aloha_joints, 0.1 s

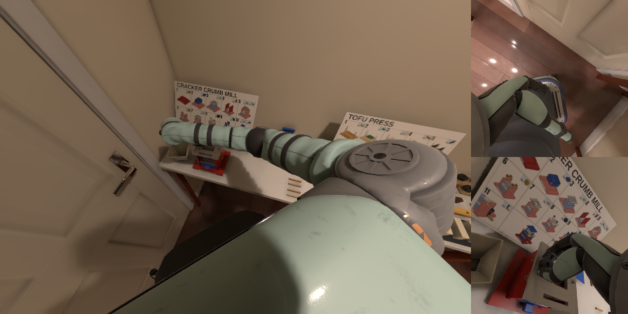R joints 52 12 -53 66 59 -128 154, 522 -99 993, 0 0 -100, 52 -86 0, 17, tips 13 24 104, 19 53 105, 4 54 105. L joints -7 10 -24 33 91 -17 70, 161 205 618, 53 -68 -51, 27 -43 86, 81, tips 13 10 103, 18 -89 104, 3 -90 105. Torso joints 442. Base. Head -29 57. Camera 55 -33 1561, 47 -26 -84, -48 -88 0
[-0.129, 0.167, -0.413, 0.570, 1.590, -0.294, 1.220, 1.00, 0.013, 0.010, 0.103, 0.018, -0.089, 0.104, 0.003, -0.090, 0.105, 0.905, 0.203, -0.927, 1.154, 1.031, -2.240, 2.695, 0.21, 0.013, 0.024, 0.104, 0.019, 0.053, 0.105, 0.004, 0.054, 0.105, 0.442, 0.000, 0.000, 0.000, -0.499, 0.999]

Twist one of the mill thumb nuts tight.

[-0.129, 0.167, -0.412, 0.570, 1.592, -0.295, 1.217, 1.00, 0.013, 0.010, 0.103, 0.018, -0.089, 0.104, 0.003, -0.090, 0.105, 0.904, 0.197, -0.923, 1.150, 1.035, -2.252, 2.706, 0.05, 0.012, 0.024, 0.104, 0.019, 0.053, 0.104, 0.005, 0.054, 0.105, 0.442, 0.000, 0.000, 0.000, -0.499, 0.999]
